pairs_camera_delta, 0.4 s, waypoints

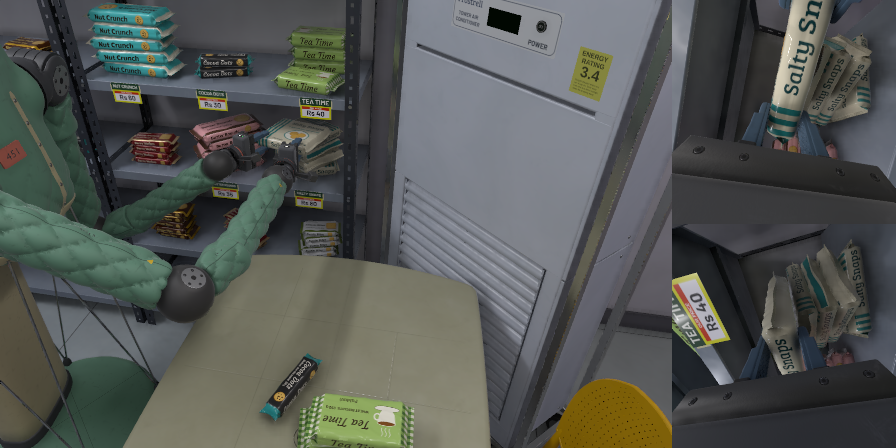R -118 -236 1630, 22 -56 80, -1 82 57, 37. L -225 -266 1674, 57 -46 68, 0 82 57, 37. Camera 1010, 0 -81 -58

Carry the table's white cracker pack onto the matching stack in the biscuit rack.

R: position x=+16 y=-26 z=+40 rotation rx=+0.5 ry=+0.4 rz=+0.2 grip=-3 | L: position x=+13 y=-24 z=+42 rotation rx=+0.7 ry=-0.2 rz=+0.0 grip=-3
